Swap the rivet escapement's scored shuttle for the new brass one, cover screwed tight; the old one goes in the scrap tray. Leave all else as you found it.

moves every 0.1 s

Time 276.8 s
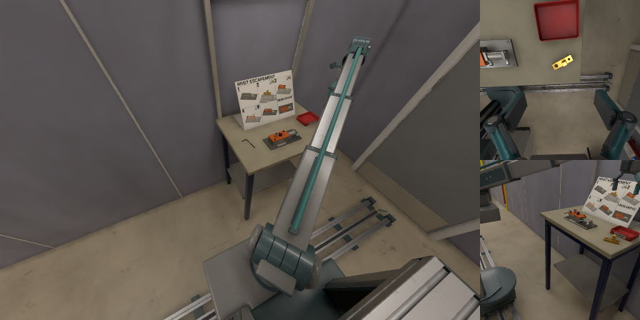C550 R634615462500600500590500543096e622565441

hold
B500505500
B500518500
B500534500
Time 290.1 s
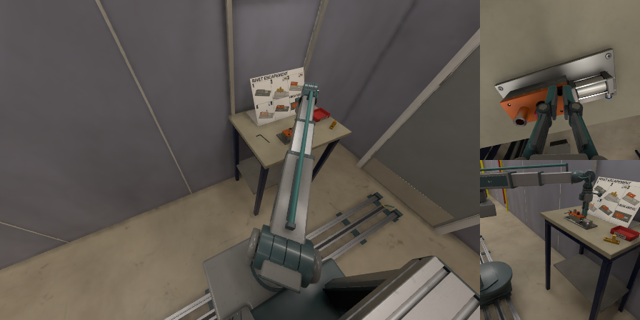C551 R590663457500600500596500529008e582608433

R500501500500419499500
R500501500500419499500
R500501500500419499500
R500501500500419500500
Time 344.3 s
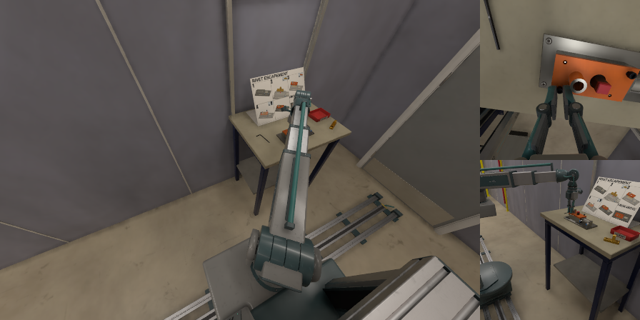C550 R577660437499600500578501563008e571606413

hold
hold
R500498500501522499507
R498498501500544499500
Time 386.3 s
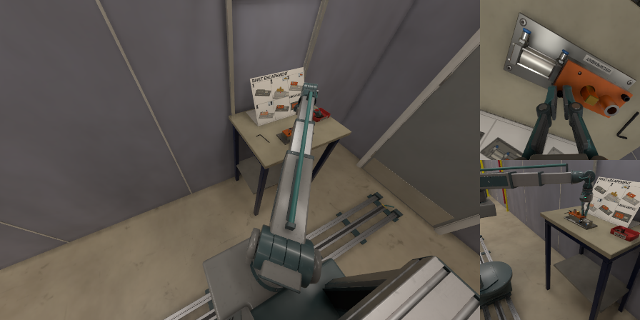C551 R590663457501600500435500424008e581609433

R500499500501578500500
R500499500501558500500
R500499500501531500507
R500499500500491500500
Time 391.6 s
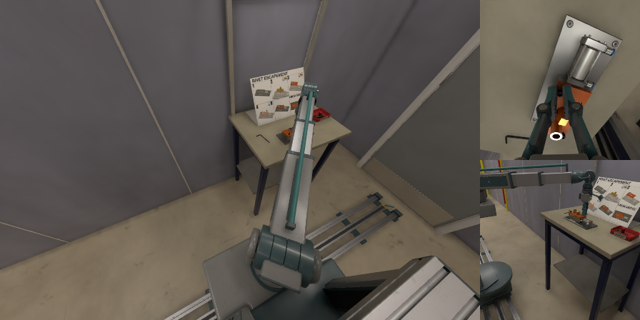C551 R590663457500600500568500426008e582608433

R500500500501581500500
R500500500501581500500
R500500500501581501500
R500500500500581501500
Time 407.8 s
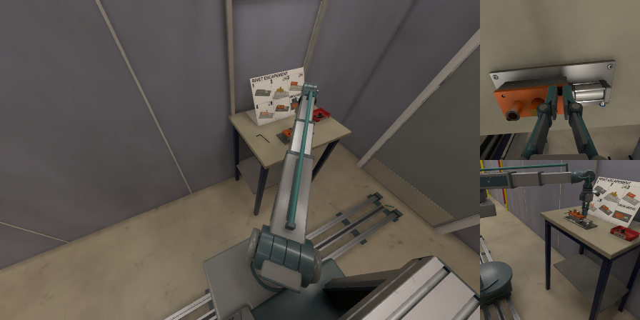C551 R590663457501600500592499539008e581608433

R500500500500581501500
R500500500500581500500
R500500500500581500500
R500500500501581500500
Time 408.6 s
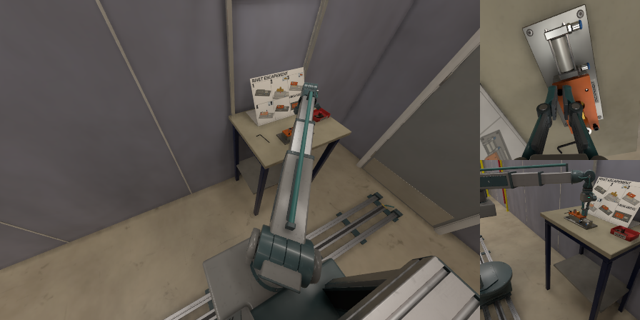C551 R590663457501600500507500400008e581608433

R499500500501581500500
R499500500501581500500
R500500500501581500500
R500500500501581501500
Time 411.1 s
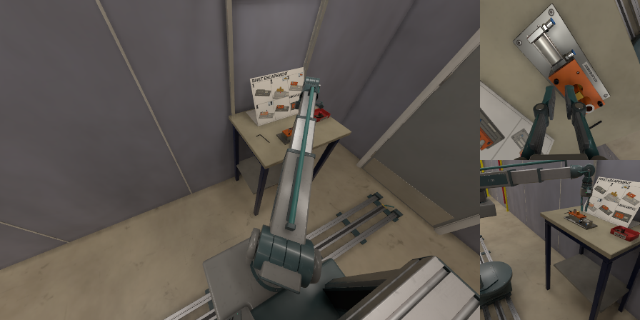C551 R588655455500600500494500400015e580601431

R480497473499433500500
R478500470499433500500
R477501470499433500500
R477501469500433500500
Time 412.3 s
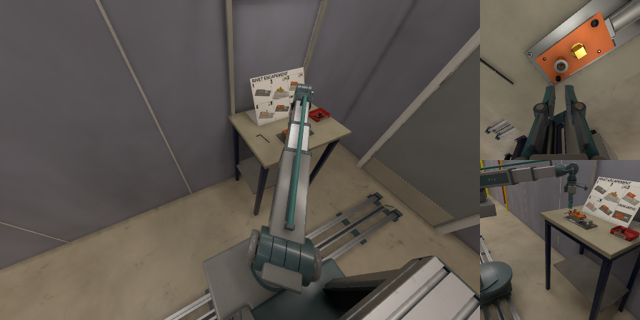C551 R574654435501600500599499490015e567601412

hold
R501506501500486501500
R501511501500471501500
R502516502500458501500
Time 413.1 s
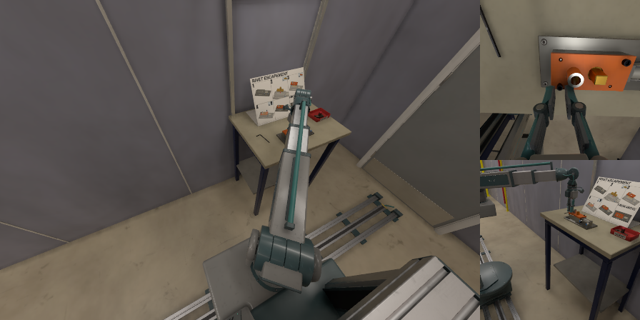C551 R574661436500600500586500551015e568607412

R501507501
hold
R500502500500498500492
hold
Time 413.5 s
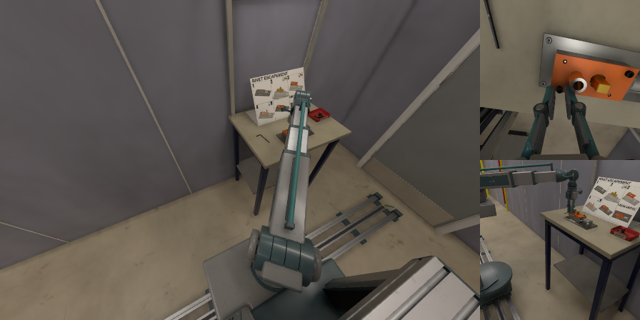C551 R575663436500600500578500563015e568609413

R500500499500504500500
R499500499500524500500
R497500499500546500500
R496500499500563500500
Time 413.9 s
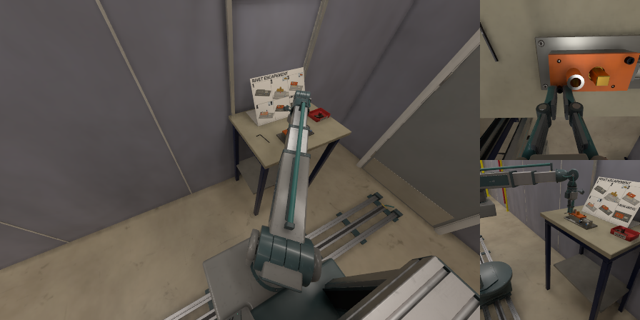C551 R574663436500600500589500546009e567609412

R495500499500571500497
R495500500500574500500
R495500501500576500500
R496500502500576500500
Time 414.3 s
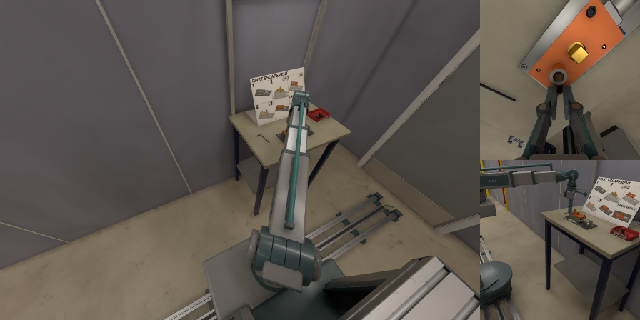C551 R573663436500600500595500469009e566609412

R496500503500576500500
R497500504500576500500
R498500504500569500507
R499500502501530500500
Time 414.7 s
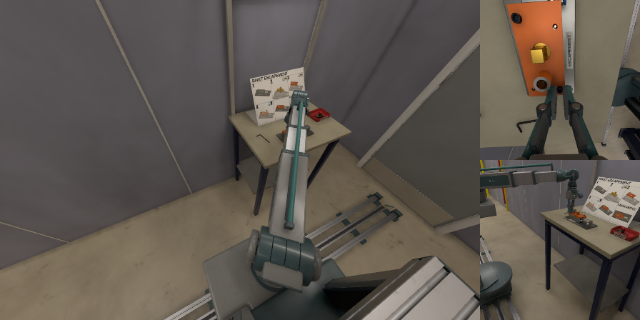C551 R572663437500600499535499406009e565609413

R500500499501485500500
R502499497501449500500
R503499496500432500500
R504500497500425500500
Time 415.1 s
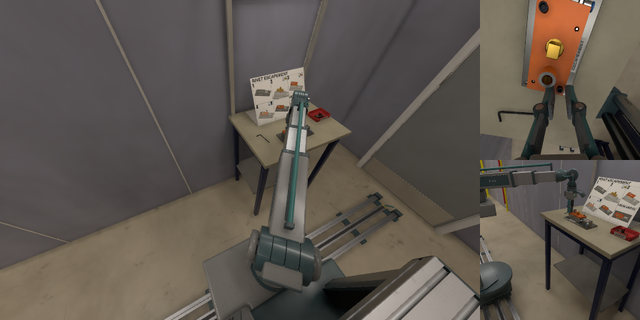C551 R572663436500600500575500434016e566609412

R504500498500424500500
R504500499500423500500
R505500499500423500500
R505500500500423500500
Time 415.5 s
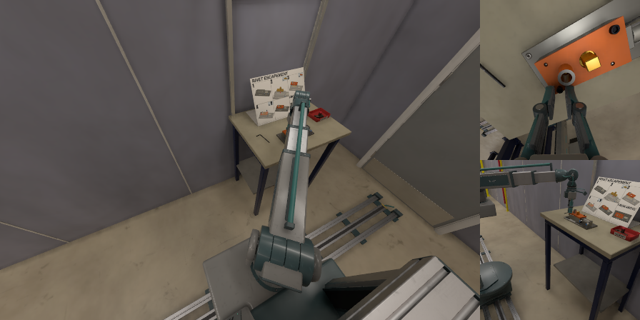C551 R573663436500600500600500501016e567609412

R504500501500427500492
R503500501500447500500
R501500501500475500500
R499500500500512500500
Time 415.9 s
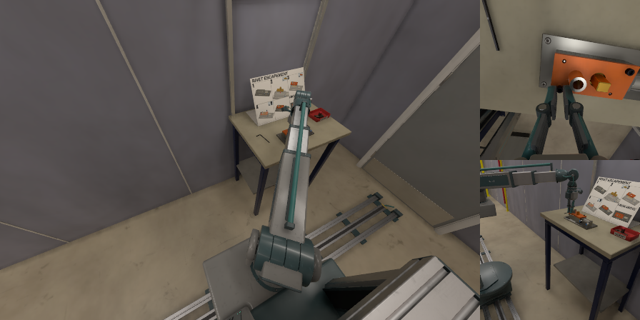C551 R575663436499600500580500560009e568609412

R497500499500543500497
R496500499500563500500
R495500499500572500500
R495500500500575500500
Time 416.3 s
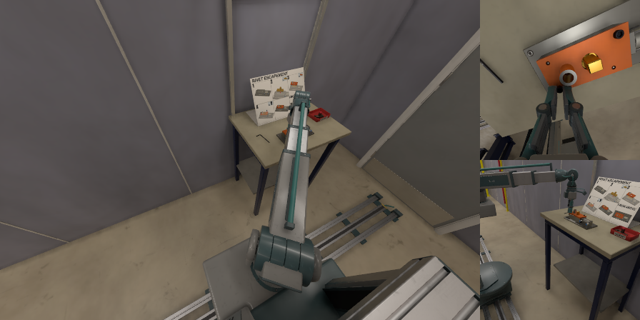C551 R573663436500600500600500499009e567609412

R495500501499576500500
R496500502499576500500
R496500503500576500500
R497500504500576500500
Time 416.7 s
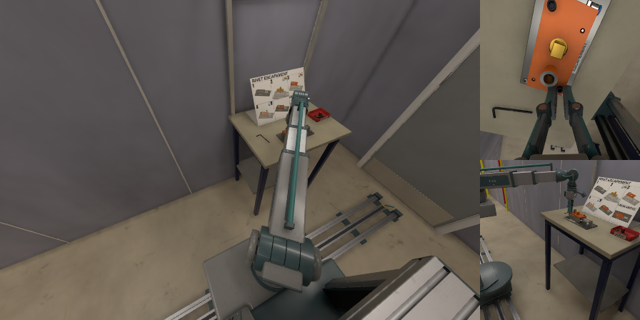C551 R572663436500600500574500433009e566609412

R498500504500568500507
R499500502500529501500
R500500499500484501500
R502500497500449500500
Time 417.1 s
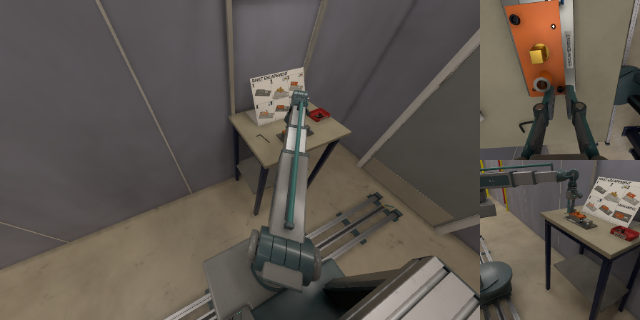C551 R572663437500600500539500408016e565609413

R503500496501432500500
R504500497501426500500
R504500498500424500500
R504500499500424500500
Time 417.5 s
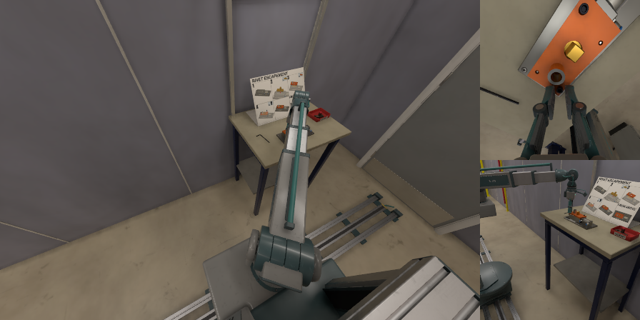C551 R573663436500600500595500470016e566609412

R504500500500423500500
R505500500500423500500
R504500501500427500492
R503500501500448500500
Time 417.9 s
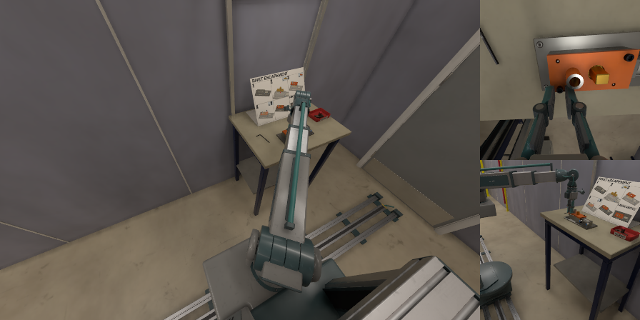C551 R574663436500600500587500550016e568609412

R501500501500475500500
R499500500500512500500
R497500499500542500500
R496500499500562500497
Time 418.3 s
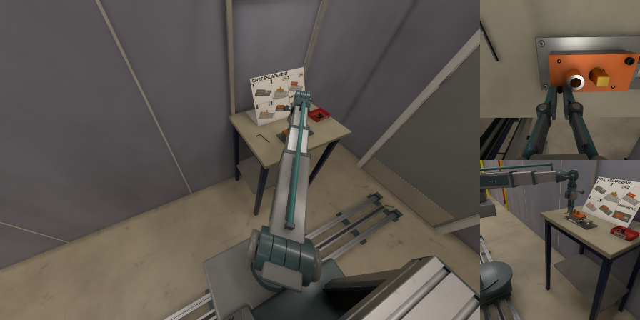C551 R574663436500600500592500538009e568609412

R495500499500572500500
R495500500500575500500
R495500501500576500500
R495500502500576500500
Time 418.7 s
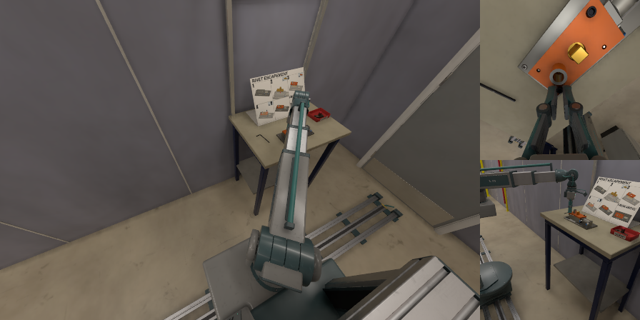C551 R573663436500600500591500459008e566609412

R496500503500576500500
R497500504500576500500
R497499504500569500507
R499499502500530500500
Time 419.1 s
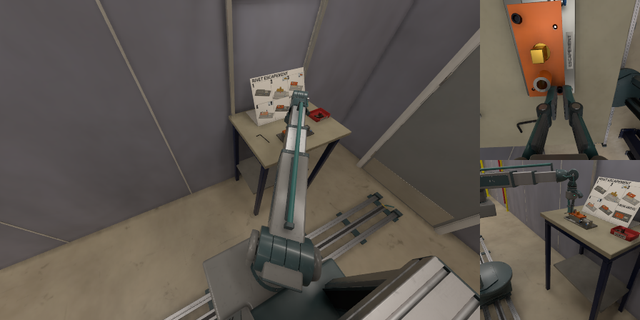C551 R572663437500600500535500406010e565609413

R500499499500484501500
R502499497500449500500
R503500496500432500500
R504501497500426500500
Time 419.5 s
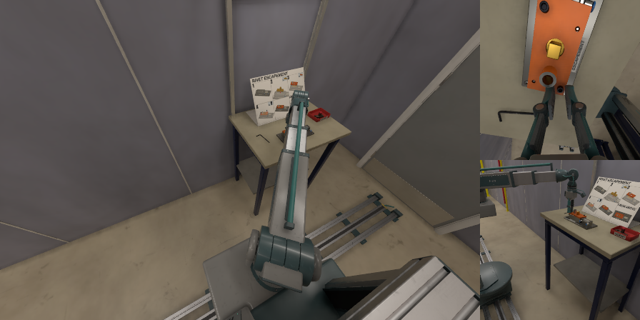C551 R572663436500600500575500434015e566609413

R504500497500424500500
R505500498500423500500
R505500500500423500500
R505500501500423500500
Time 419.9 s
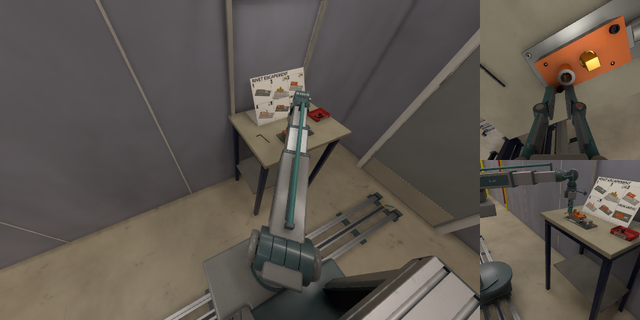C551 R574663436500600500600500501015e567609412

R504500502500427500492
R502500501500447500500
R501500501500471500500
hold
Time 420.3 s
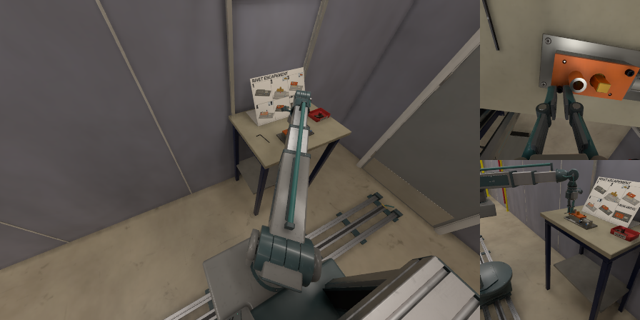C551 R574663436500600500579500561009e568609412

hold
hold
R500500500500500500497
hold
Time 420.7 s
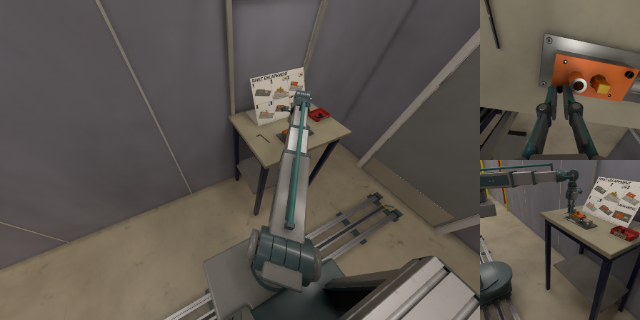C551 R575663436500600500578500563009e568609412

hold
hold
hold
R499500499500523500500
R497500498500547500500
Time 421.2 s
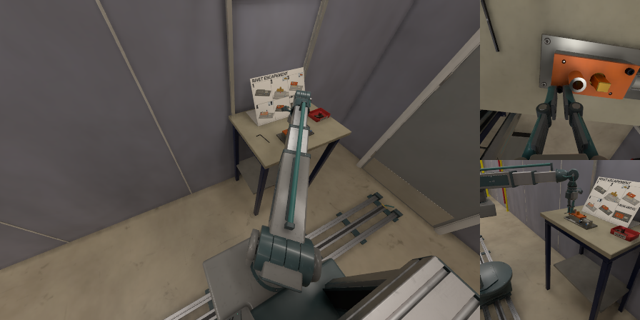C551 R574663436500600500584500554009e568609412

R496500498500565500500
R495500499500573500500
R495500500500575500500
R495500501500576500500
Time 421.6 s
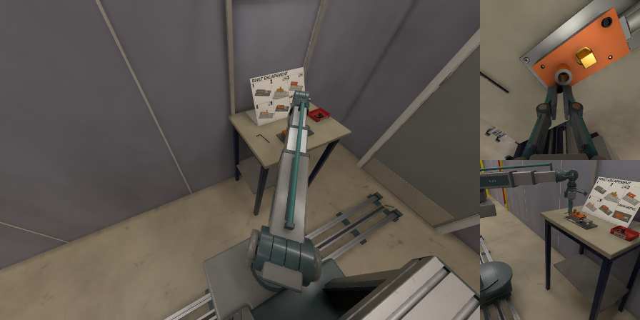C551 R573663436500600500598500479009e566609412

R496500502500576500500
R496500503500576500500
R497500503500576500500
R497500504500569500506
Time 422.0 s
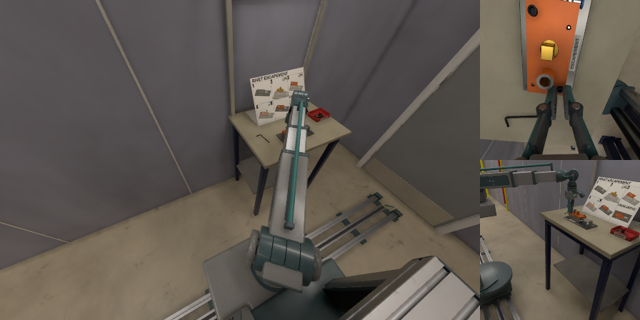C551 R572663437500600500550500413009e565609413

R499500502500530500500
R500500499500485501500
R502500497500449500500
R503500496500432500500
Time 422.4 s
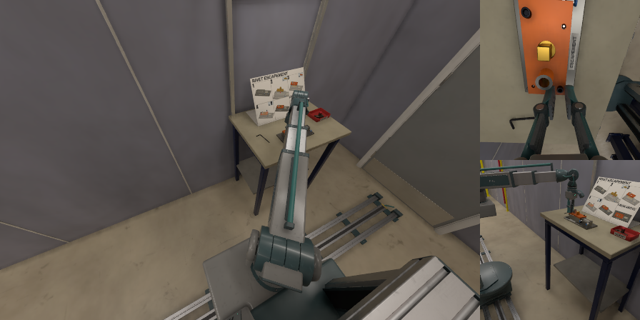C551 R572663437500600500560500420015e565609413

R504500497500426500500
R504500498500424500500
R505500499500423500500
R504500499500423500500
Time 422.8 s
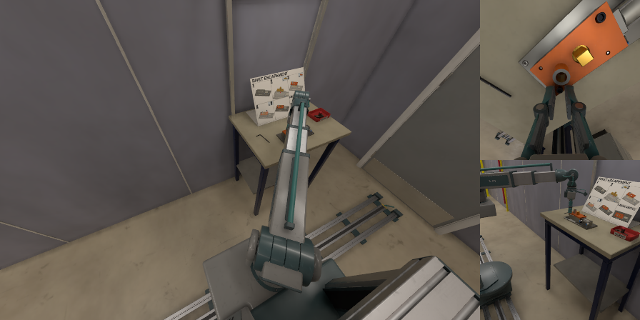C551 R573663436500600500598500480015e566609412

R504500500500423500500
R504500501500427500493
R503500501500447500500
R502500501500475500500
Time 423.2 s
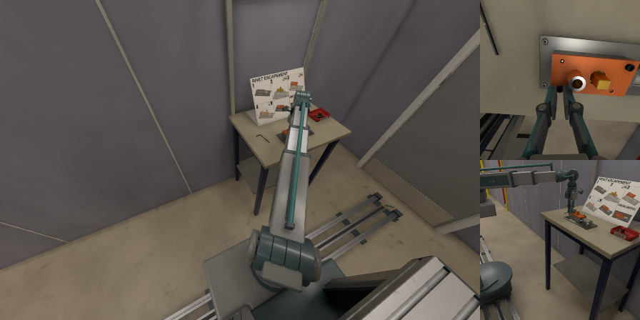C551 R575663436500600500581500558009e568609412

R499500500500512500497
R497500499500543500500
R496500499500562500500
R495500500500571500500
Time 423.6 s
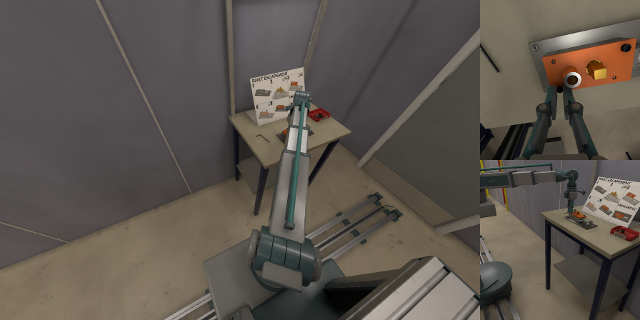C551 R574663436500600500598500520009e567609412

R495500500500575500500
R495500501500576500500
R496500502500576500500
R496500503500576501500
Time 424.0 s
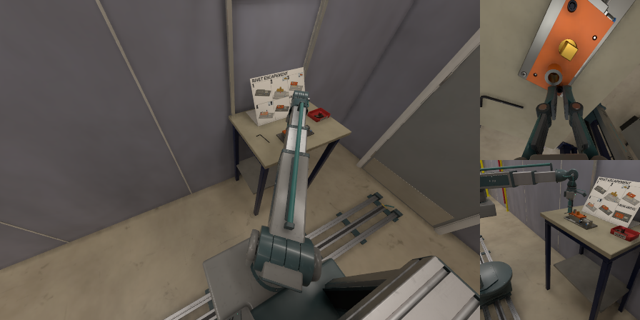C551 R572663436500600500586500450009e566609412

R497499504501576501500
R497499504501569500506
R499499502500530500500
R500499499500485500500
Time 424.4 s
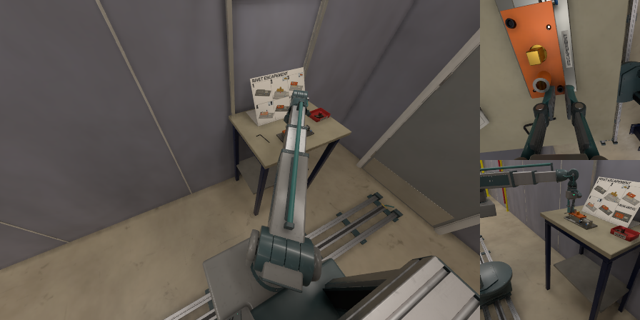C551 R572663437500600500534500406015e565609413

R502500497500449500500
R503501496500432500500
R504500497500426500500
R504500498500424500500
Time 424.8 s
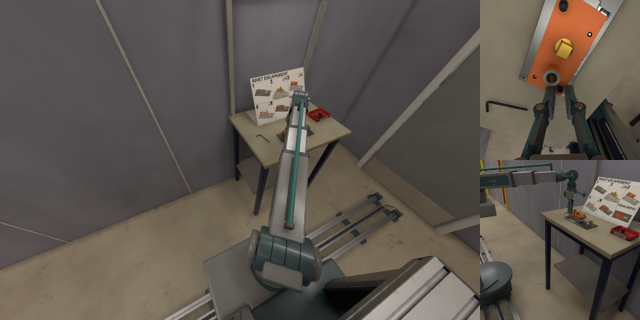C551 R573663436500600500587500450015e566609412

R505500499500423500500
R505500499500423500500
R505500500500423500500
R504500501500427500492
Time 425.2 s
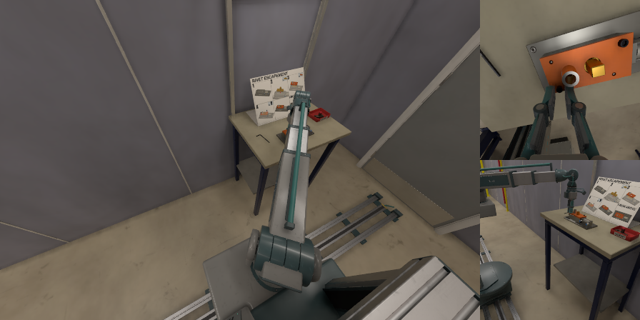C551 R574663436500600500595500532015e567609412

R502500502500447500500
R501500501500475500500
R499500500500512500500
R498500499500542500500
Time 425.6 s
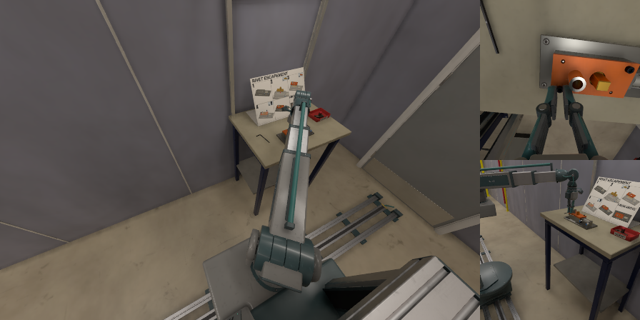C551 R574663436500600500585500552008e568609412

R496500499500562500500
R495500499500572500497
R495500500500575500500
R495500501500576500500
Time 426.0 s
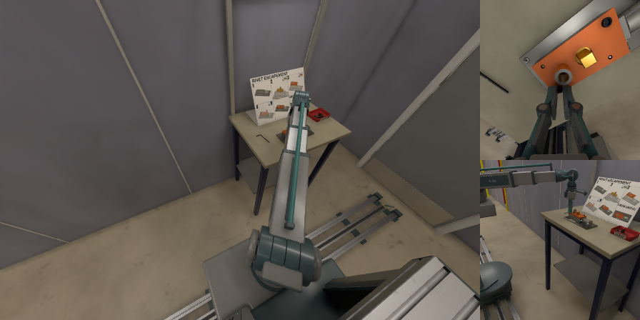C551 R573663436500600500598500479008e566609412

R495500502500576500500
R496500503500576500500
R497500504500576501500
R497500504500569501507
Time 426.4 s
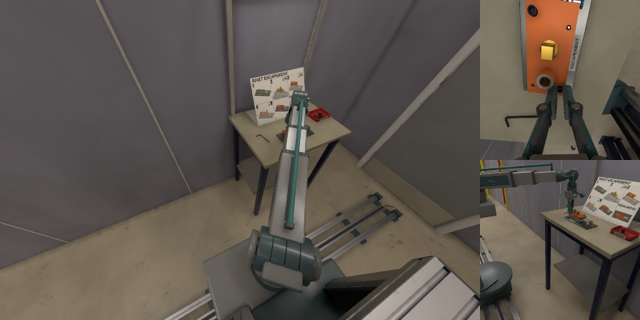C551 R572663437500600500558500419008e565609413

R499500502500530500500
R500500499500484500500
R502500497500449500500
R503500496500432500500
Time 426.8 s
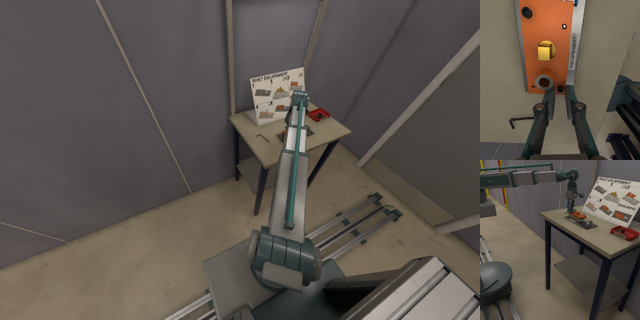C551 R572663437500600500560500420015e565609413

R503500497500426500500
R504500498500424500500
R505500499500423500500
R505500499500423500500
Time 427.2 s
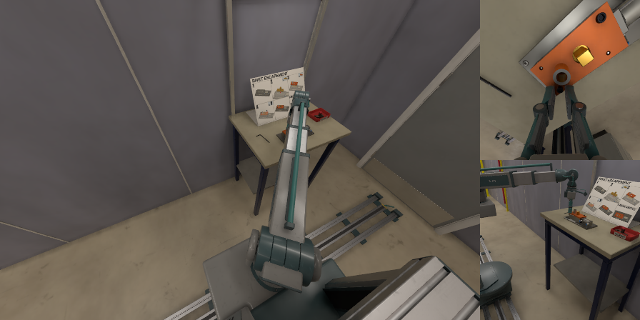C551 R573663436500600500600500491015e566609412

R505500500500423500500
R504500501500427500492
R503500502500447500500
R501500501500475500500
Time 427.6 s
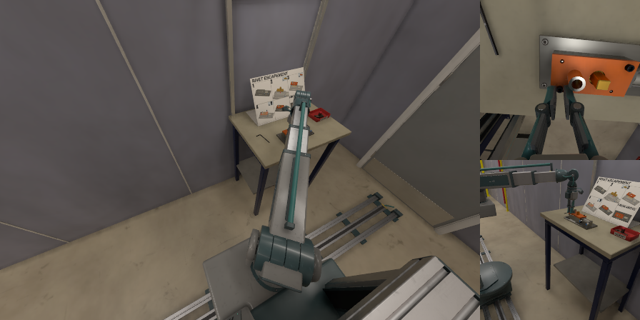C551 R574663436500600500581500559009e568609412

R499500500500511500500
R498500499500541500500
R496500499500560500500
R496500499500568500497
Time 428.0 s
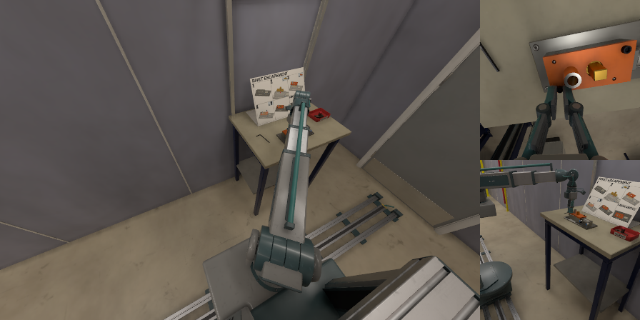C551 R574663436500600500598500521009e567609412

R495500500500571500500
R495500501500572500500
R496500502500572500500
R496500503500573500500
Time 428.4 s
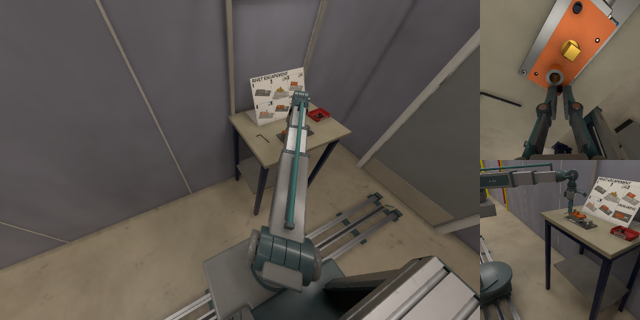C551 R572663436500600500584500446009e566609412

R497500503500573500500
R497500504500569500500
R498499503501550500500
R499499502501529500500
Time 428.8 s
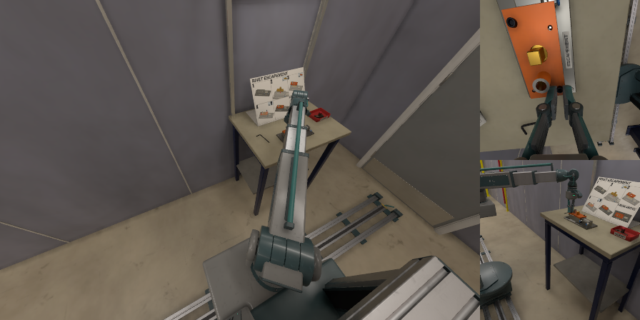C551 R572663437501600500531500405009e565609413

hold
hold
hold
hold
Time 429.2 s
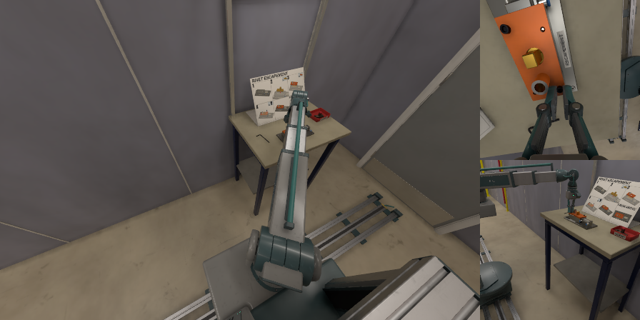C551 R572663437501600500524500403009e565609413

R500499499500477501506
R500499498500455501500
R501499497500437501500
R502499497500429500500
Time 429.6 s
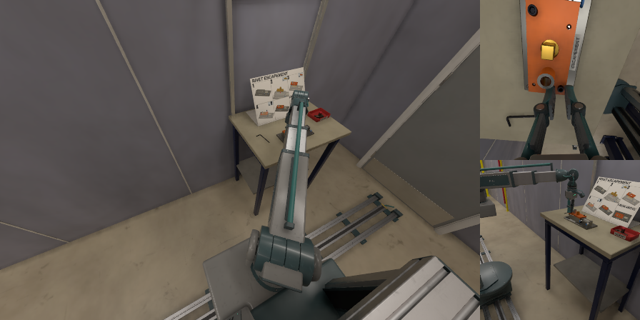C551 R572663437500600500557500418014e565609413

R504500497500427500500
R504500497500427500500
R504500498500427500500
R504500499500427500500
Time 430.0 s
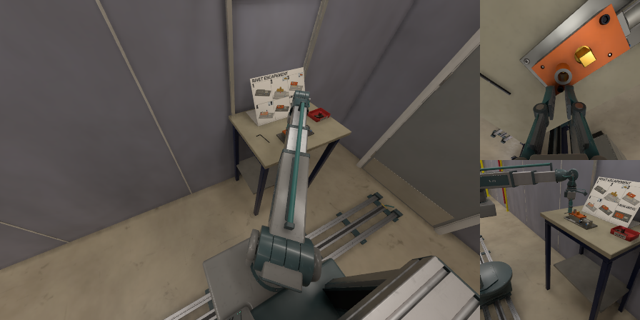C551 R573663436500600500600500494015e567609412

R504500501500426500500
R504500502500430500492
R503500501500450500500
R502500500500477500500
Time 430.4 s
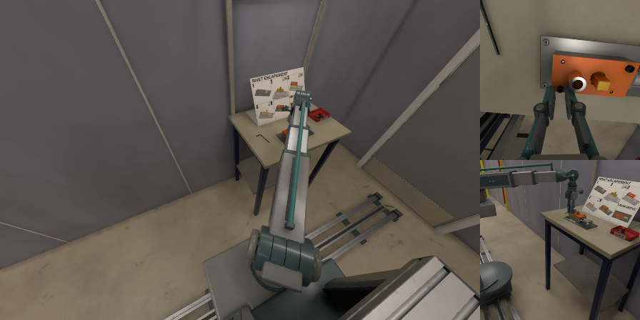C551 R574663436499600500581501559012e568609412

R499500499500513500500
R497500498500543500500
R496500498500562500500
R495500499500571500497
